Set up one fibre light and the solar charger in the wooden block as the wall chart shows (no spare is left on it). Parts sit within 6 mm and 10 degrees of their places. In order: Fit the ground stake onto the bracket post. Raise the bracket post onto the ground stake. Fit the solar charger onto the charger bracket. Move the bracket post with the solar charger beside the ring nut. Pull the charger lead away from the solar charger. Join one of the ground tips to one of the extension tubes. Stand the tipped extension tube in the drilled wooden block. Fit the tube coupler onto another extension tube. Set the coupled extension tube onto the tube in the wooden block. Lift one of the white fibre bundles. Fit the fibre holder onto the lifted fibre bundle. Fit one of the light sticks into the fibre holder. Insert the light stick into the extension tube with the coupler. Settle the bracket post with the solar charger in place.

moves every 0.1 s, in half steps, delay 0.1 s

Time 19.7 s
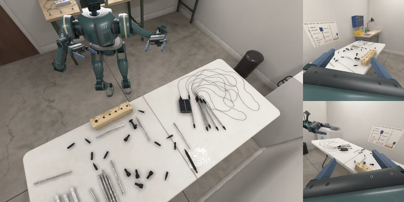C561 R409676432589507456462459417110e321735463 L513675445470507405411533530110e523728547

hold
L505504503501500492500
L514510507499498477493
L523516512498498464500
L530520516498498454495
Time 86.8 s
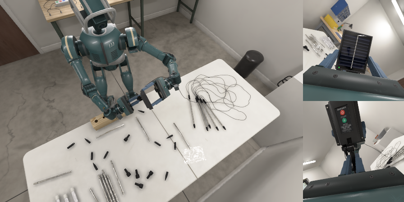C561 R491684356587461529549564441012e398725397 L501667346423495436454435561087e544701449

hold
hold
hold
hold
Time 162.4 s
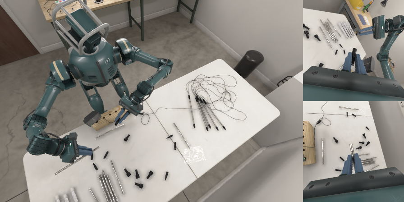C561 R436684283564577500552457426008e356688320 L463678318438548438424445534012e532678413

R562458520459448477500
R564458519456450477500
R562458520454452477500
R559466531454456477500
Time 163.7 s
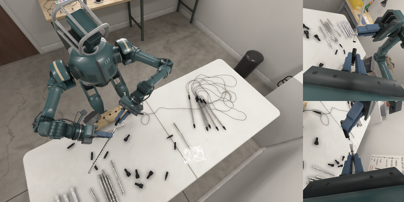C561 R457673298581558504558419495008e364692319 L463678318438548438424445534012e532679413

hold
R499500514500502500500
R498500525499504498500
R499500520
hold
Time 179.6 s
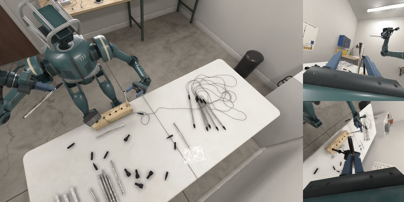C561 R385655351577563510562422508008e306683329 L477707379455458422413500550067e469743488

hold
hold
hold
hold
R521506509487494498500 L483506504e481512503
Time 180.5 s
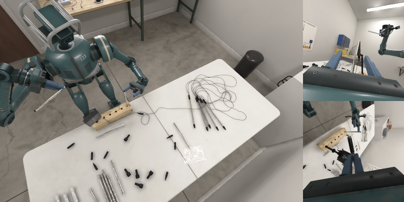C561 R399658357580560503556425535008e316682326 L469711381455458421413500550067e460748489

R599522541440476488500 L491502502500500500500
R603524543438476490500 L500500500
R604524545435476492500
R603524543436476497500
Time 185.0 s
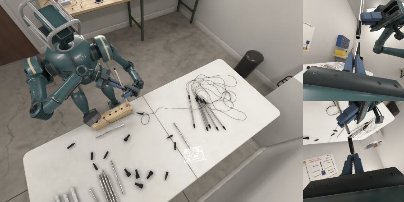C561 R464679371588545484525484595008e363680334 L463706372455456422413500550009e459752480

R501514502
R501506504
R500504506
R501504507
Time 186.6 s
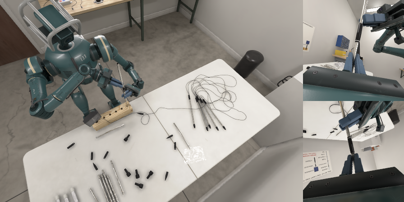C561 R465680375588544486516500599008e364677334 L463706372455456422413500550009e459752480

R503504500497514508500
R501502502494522502500
R497502503493522495500
R496502501498518491500
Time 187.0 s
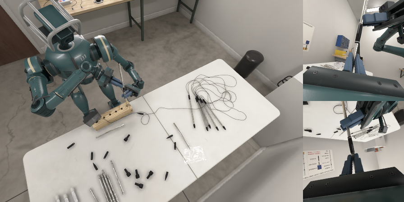C561 R465681375585545473528504596008e368674337 L463706372455456422414500550009e459752480

R496502498503510492500
R499504498504496499500
R502504499502486506500
R503504500502488506500 L502500499500498500500
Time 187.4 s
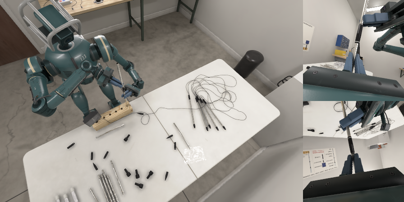C561 R464681375586544474528502596008e367674337 L463706372455457422413500550008e459752480

R500502500
R498500501500498500500
hold
R500500500500496500500
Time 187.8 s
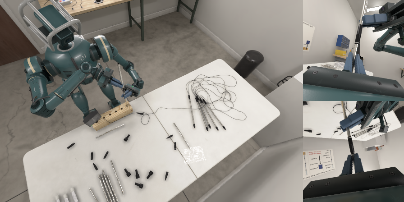C561 R465681375587544476526502597008e367675336 L463706372455457422413501549008e459752480

R500504500500486503500
R502508499500478503500e482520489
R499510498500488500500
R497508500500506497500
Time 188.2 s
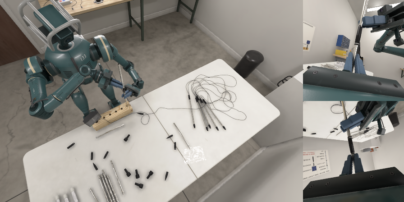C561 R465682375588544485516502599008e364678334 L463706371455457422413500549008e459752481

R498508501500522497500
R500508497503532497500
R500510497506526500500
R500510497505516503500
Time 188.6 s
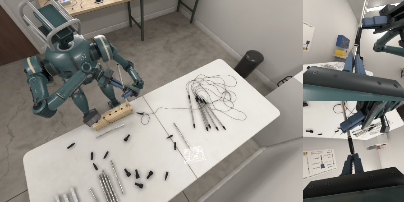C561 R464683375585543470532501595008e369677337 L463706372455457422413501550009e459752480

R502512499503496503500
R501510502500482503500
R500506500500484503500
hold
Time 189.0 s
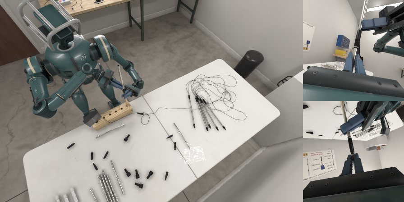C561 R464684374587544477526501597008e367678336 L463706371455457422413501549008e459752480

hold
hold
R499510498
R499514498503500503500
R500520500502500509500
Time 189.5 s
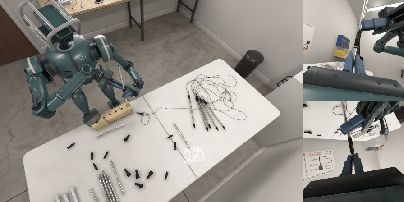C561 R464684375587544477525501597008e366678336 L463706372455457422413501549008e459752480

R502526499499500511500
R500530500501500510500
R499534498
hold
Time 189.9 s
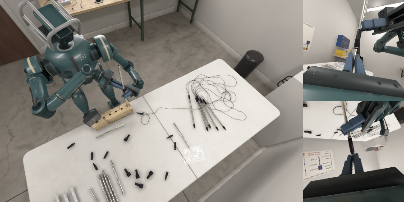C561 R464685375587544477525502597008e366678336 L463706372455457422413501549008e459752480

R500534497505502512500
hold
hold
R503524497502500509500
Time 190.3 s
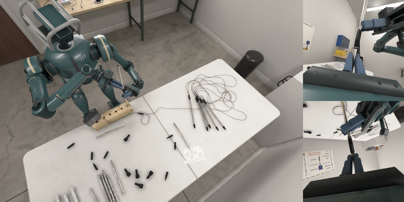C561 R464685375587543477525501597008e366678336 L463706372455457422413501549008e459752480

R503514497502500506500
R503508497501500504500
R502502499
R502502499501502502500
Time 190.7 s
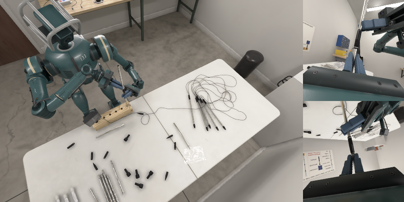C561 R464685375587544477525501597008e366678336 L463706372455457422413501549008e459752480

hold
hold
R500498500
R500496500500500500500 L500500500
R500492500
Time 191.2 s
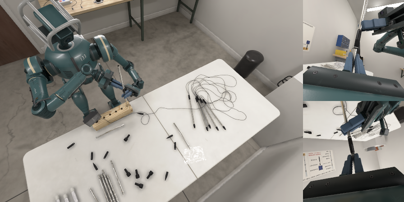C561 R465684374587544477525501597008e366677336 L463706372455457422413501549008e459752480

R500492500
hold
hold
R500500500
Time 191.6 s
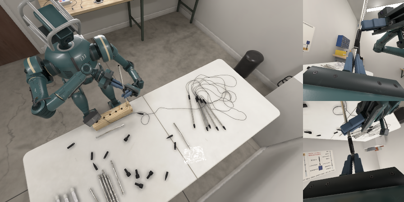C561 R465684375586545477525501597008e366677336 L463706372455456422413500549008e459752480

R500504500499500498540 L500504500500500500540
R499504498500500500540 L500504500500500500540
R499504498500500500540 L500502500500500500540
R500502500500500500540 L500502500500500500540
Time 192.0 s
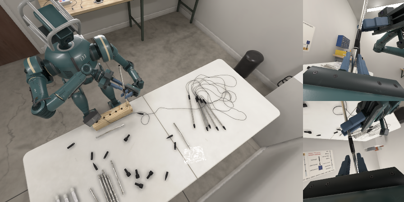C561 R465684374587544477525501597030e366677336 L463706372455456422413500549029e459752480

R500502500500500500536 L500502500500500500537
hold
hold
hold
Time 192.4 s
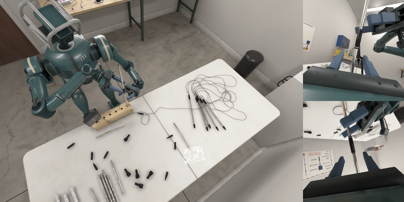C561 R465684374587544477525501597066e366677336 L463706372455456422413500549066e459752480

hold
hold
R496498501 L501502504
R477488507 L511512522
R454476511e484492493 L527522543
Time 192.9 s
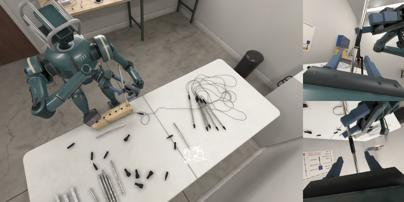C561 R463684375587544477525501597066e365677335 L464707373455457422413500549066e458752482

R430466510500502503500 L546526553
R414460498501508510500 L557520548
R409456462498514523500 L550496512
R407456429498520531500 L538474480
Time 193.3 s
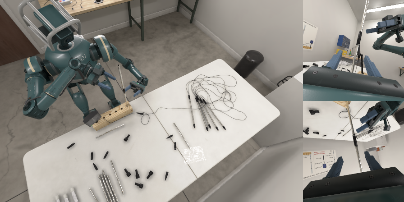C561 R446675373582551472530504595066e357670332 L474710382455457422413500549066e459750486

R412458407496524535500 L519476476
R413458398497526537500e437458494 L506490489
R414458397497526537500e436456499
R413460396499526535500e427442507
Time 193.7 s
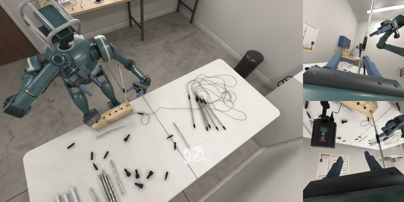C561 R427666353561568459544515589066e343660331 L477707379455456422413500550066e462750483

R413464396505536530500e416426519
R411474397510544523500e414426529
R409490394508550519500e423444530
R407508395507550515500e435470519
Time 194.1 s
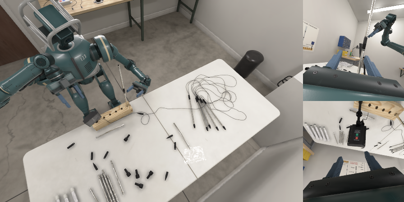C561 R408661331533579449565520573066e325646336 L477707379455456422413500549066e462750483

R413524398508542503500e434506504
R418534399508534493500
R422542401507530486500
R426542405506528482500
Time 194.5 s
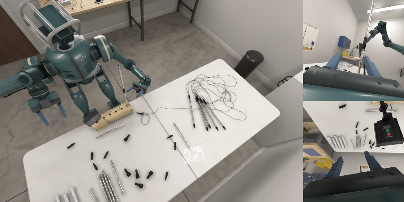C561 R390668309521582447583514554066e310651335 L477707379455456422413500549066e462750483

R430538412506524482500
R437532420504522486500
R448528434504518489500
R460522450503514492500
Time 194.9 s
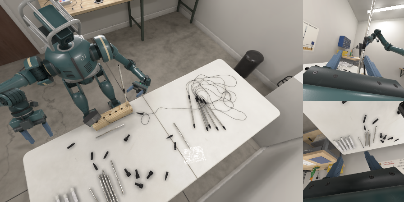C561 R376675292521582447592502540066e299661335 L477707379455456422413500549066e462750483

R478510474502508496500
hold
hold
hold
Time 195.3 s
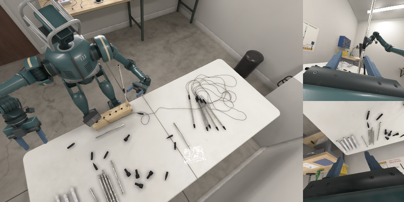C561 R373677289521582447593500537066e297662336 L477707379455456422413500549066e462750483

R500500500
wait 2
B504502500
B514509500
B528517500
R506502498500500500500 B540524500
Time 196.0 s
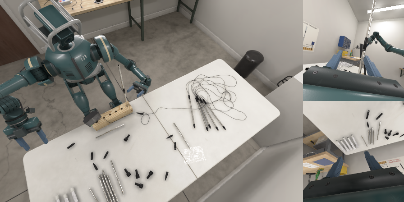C561 R376677287521582447593500537066e302662332 L480707377455456422413500549066e468750480

B545526501
B543525501
B534520500
B521512500
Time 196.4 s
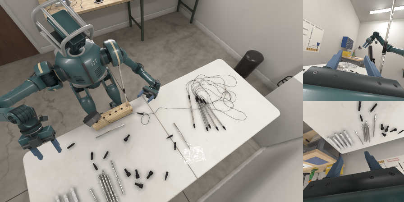C561 R396677276521582447593500537066e321663322 L499708366456456422413500549066e486750470

hold
hold
hold
hold
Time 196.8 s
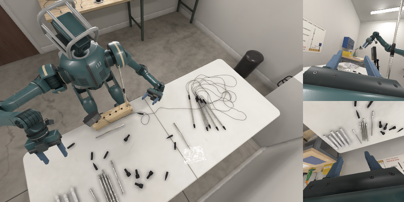C561 R399677274521582447593500537066e322663321 L502707365455456422413500549066e487750469

hold
hold
R498524483501498502495 L511478491
R497550466504494502486 L524456482500498500500
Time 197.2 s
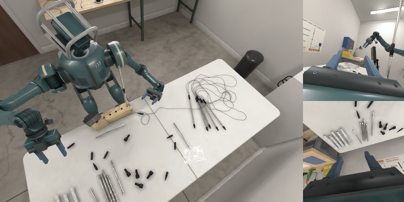C561 R399677274521582447593500537066e322663321 L502707364456456422413500549066e489749468

R494574447504492502500 L536436472500496500500e541486462
R492588438504490502476 L542424466500496500500e544484449
R491602428505490503500 L550410460500496500500e558470445
R493608424507488502476 L551404458500494500500e569456448
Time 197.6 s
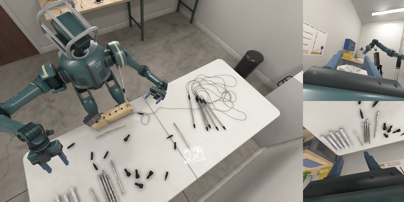C561 R398694262523584451590501543053e321670319 L511692358457456421412501547066e499745458

R493614421507486502500 L551406461e567450453
R493614421507486502500 L547414465501496502500e557450456
R493606427505488503500 L539430469501496502500
R494594434504490502500 L530448477500496500500
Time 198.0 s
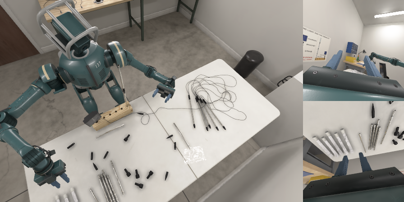C561 R396720244525587458586500552034e327679316 L522671349460456419410500545066e512735449

R496578446504492502500 L518470487
R496558459503494500500 L506490498500498500500
R499530477500496500500
hold
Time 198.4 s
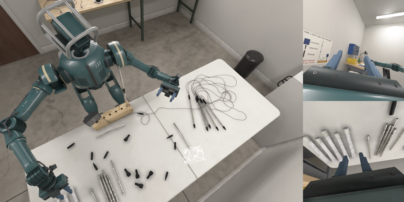C561 R394733235526588461583500556034e333684314 L524667348461456419410500543066e514732447

hold
hold
R500500500
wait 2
R500504500 L500504500
R500518500e502514499 L500518500e500516500
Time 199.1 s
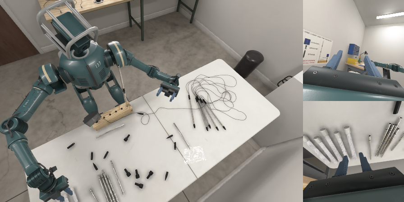C561 R394733235526588461583500556034e333684314 L524667348461456419410500543066e514732447

R500536500e502530499 L502534499e500534500
R500546500e502544499 L502548499e500544500
R500550500e502546499 L500550500e497546500
R500546500e502544499 L500546500e497544500
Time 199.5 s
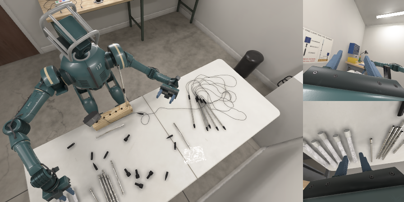C561 R394741235526588461583500556034e333692314 L524676348461456419410500543066e513741447

R500536500e502538499 L500534500e502538499
R500520500e500530500 L500520500e507528499
R500506500 Le506512500
hold
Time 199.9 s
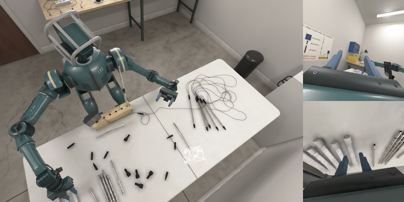C561 R394748234526588461583500556034e333699314 L524682348461456419410500543066e514747447

hold
hold
hold
B496500500
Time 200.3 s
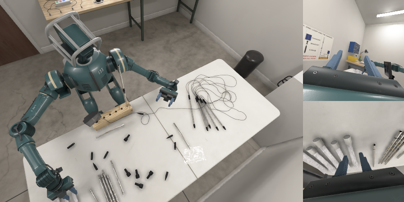C561 R394748234526588461583500556034e333698314 L524682348461456419410500543066e514747447

B487500500
B475500500
B462500500
B451500500
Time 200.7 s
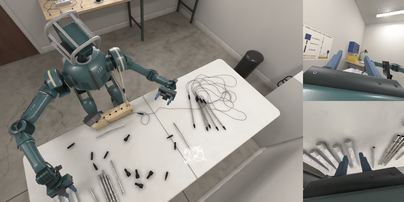C561 R391748240526588461583500556034e328698322 L521682354461456419410500543066e509747455

B442500500
B438500500
B437500500
B437500500
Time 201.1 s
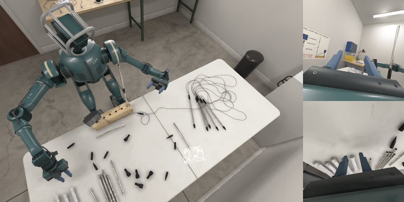C561 R377748265526588461583500556034e315698344 L506682378461456419410500543066e496747477

B441500500
B449500500
B458500500
B469500500
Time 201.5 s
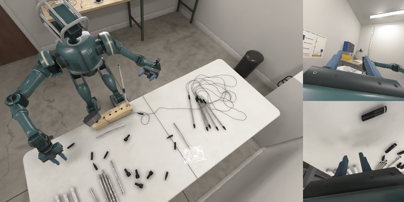C561 R366748283526588461583500556034e304698364 L496682397461456419410500543066e484747497

B482500500
hold
hold
hold
